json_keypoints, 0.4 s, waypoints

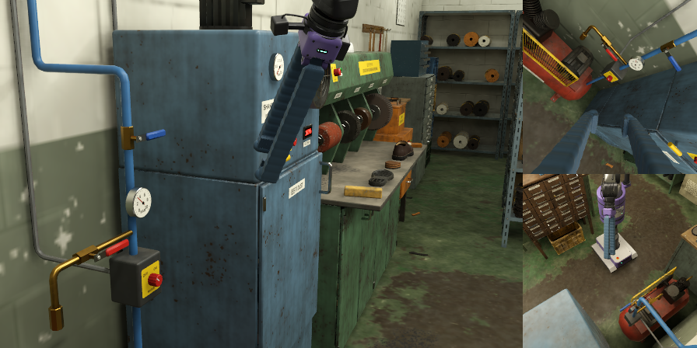R 653 -452 1243, 46 -35 -81, 38 -75 54, 56. Camera 241 527 1465, 39 -89 -24, -92 -40 1
{"arm": {"points": [597.2, -409.5, 1340.2, 638.3, -423.7, 1222.0, 667.3, -480.5, 1263.4]}}

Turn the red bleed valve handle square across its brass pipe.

{"arm": {"points": [678.8, -407.2, 1201.7, 757.2, -425.7, 1105.0, 787.5, -459.7, 1166.0]}}
